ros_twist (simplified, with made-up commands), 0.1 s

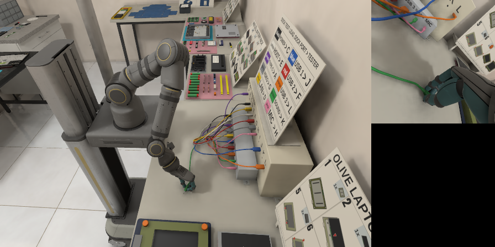R 317 -236 13, -1 -5 -100, 92 -38 1, 7, tips 12 29 105, 21 48 107, 5 49 106. Base. Camera 389 -711 776, -9 74 -67, 100 8 -5

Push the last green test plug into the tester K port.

twist: {linear: {x: 0.000, y: 0.000, z: 0.000}, angular: {x: 0.00, y: 0.00, z: 0.00}}
gripper: {position: 0.000}
thumb: {thumb_x: 0.010, thumb_y: 0.070, thumb_z: -0.027}
index: {index_x: -0.007, index_y: -0.019, index_z: -0.011}
middle: {middle_x: 0.000, middle_y: -0.031, middle_z: -0.015}
cmd_vel: {linear: {x: 0.000, y: 0.000}, angular: {z: 0.00}}
